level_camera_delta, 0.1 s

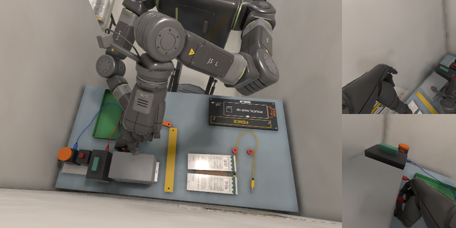R -226 927 200, -6 94 -33, -98 -1 17, 2, tips 16 35 105, 18 59 108, 7 45 63, -10 42 56, -22 42 51. L -73 444 155, 0 100 0, 34 0 94, 71, tips 15 12 123, 15 -105 124, 6 -43 76, -10 -40 69, -21 -39 64. Base. Camera 971, -1 92 39, 100 1 0

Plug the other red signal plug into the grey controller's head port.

R502498493500499500498t506524484i507474480m500500500r500499501l500500500 L500501499500500500501t500500500i500500501m500500499r500500498l500500498 B500500500
